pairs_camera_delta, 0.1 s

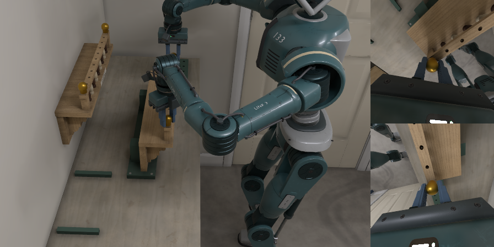R -47 -262 1635, -1 76 65, -100 -4 3, 27. L -57 -10 1335, -2 76 65, 78 -39 48, 27. Base. Camera 1094, 2 -77 -64

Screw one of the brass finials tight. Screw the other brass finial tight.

R: position x=-1 y=+1 z=+1 rotation rx=-0.6 ry=+20.2 rz=+17.7 grip=-27 | L: position x=-1 y=+0 z=+0 rotation rx=-0.4 ry=+17.2 rz=+14.5 grip=-27 | base forward=+0 left=+0 turn_left=+0.0
